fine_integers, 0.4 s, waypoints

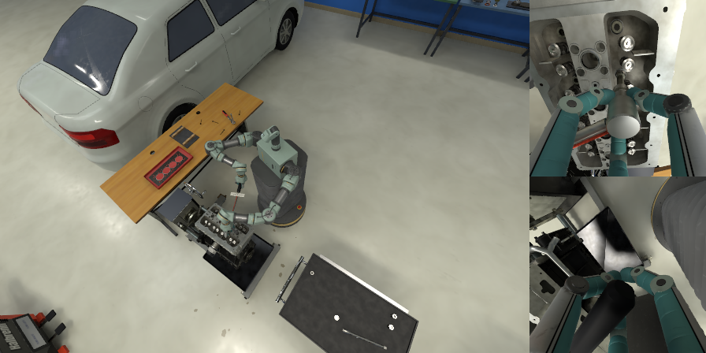R 352 -87 904, 21 -2 -98, -66 73 -15, 1, tips 0 -3 144, 9 7 147, -9 7 147. L 647 193 978, 17 5 -98, 73 66 16, 15, tips 0 21 146, 11 -5 145, -12 -6 145. Base. Camera 616 779 2515, -25 -43 -87, -78 62 -9
35221,-8735,90430,-10748,27490,-1382,113,0,-319,14437,892,680,14695,-888,696,14682,64673,19254,97826,12282,27435,1751,1516,0,2080,14570,1147,-482,14514,-1214,-590,14548,0,0,0

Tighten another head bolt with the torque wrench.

36135,-9937,93038,-11360,27121,-1480,0,-100,-371,14361,901,531,14624,-855,483,14719,64353,19250,99729,11598,27616,1812,2577,100,-1409,12267,-1756,2312,11296,1581,1206,12256,5,-3,0
